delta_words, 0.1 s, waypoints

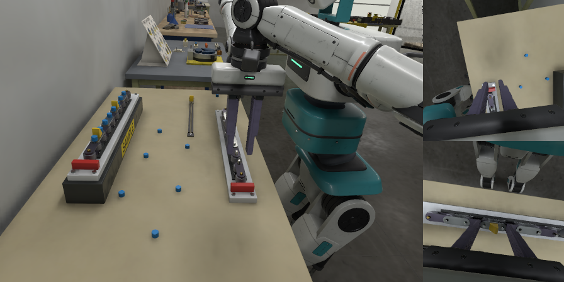R 87 421 931, 0 100 -1, 5 -1 -100, 72. L 73 292 538, 0 100 0, -100 0 -5, 29. Base. Camera 479, 2 46 89, 100 -5 0

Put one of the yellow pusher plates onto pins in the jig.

R right 0 tipaway 1 open 8 L right 0 tipaway 0 B500500500
